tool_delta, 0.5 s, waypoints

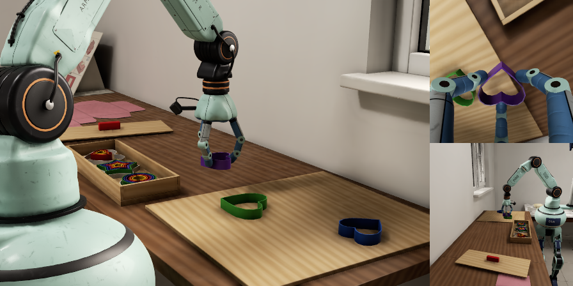R 3 392 1322, 0 100 -1, 48 1 88, 49, tips 0 -32 146, 28 16 147, -29 17 147. Base. Camera 1325, 0 26 97, 100 0 0

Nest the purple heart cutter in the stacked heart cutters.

R690530499500500471485t500505499i494497498m507496498 B500500500
